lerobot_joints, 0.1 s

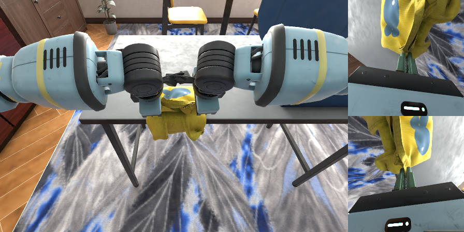R joints 128 25 -98 103 65 -79 -12, 587 -76 65, 47 0 -88, 88 8 47, 5. L joints 123 23 -91 102 62 -84 -4, 582 57 62, 47 0 -88, -88 -7 -47, 4. Torso joints 304. Base. Head 0 49. Camera 223 0 422, 66 0 -75, 0 -100 0
{"right_j1.pos": 128.5, "right_j2.pos": 25.3, "right_j3.pos": -97.5, "right_j4.pos": 103.4, "right_j5.pos": 64.9, "right_j6.pos": -78.8, "right_j7.pos": -12.3, "right_grip.pos": 4, "left_j1.pos": 123.1, "left_j2.pos": 22.9, "left_j3.pos": -91.4, "left_j4.pos": 102.4, "left_j5.pos": 61.5, "left_j6.pos": -83.9, "left_j7.pos": -4.5, "left_grip.pos": 4, "t1.pos": 304.1, "forward.pos": 0.0, "left.pos": 0.0, "turn_left.pos": 0.0, "pan.pos": -0.1, "tilt.pos": 48.9}

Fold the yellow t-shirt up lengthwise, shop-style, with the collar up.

{"right_j1.pos": 128.5, "right_j2.pos": 25.4, "right_j3.pos": -97.5, "right_j4.pos": 103.4, "right_j5.pos": 64.7, "right_j6.pos": -78.7, "right_j7.pos": -12.2, "right_grip.pos": 2, "left_j1.pos": 123.1, "left_j2.pos": 22.9, "left_j3.pos": -91.4, "left_j4.pos": 102.4, "left_j5.pos": 61.4, "left_j6.pos": -83.9, "left_j7.pos": -4.4, "left_grip.pos": 2, "t1.pos": 304.1, "forward.pos": 0.1, "left.pos": 0.0, "turn_left.pos": 0.0, "pan.pos": -0.1, "tilt.pos": 48.8}
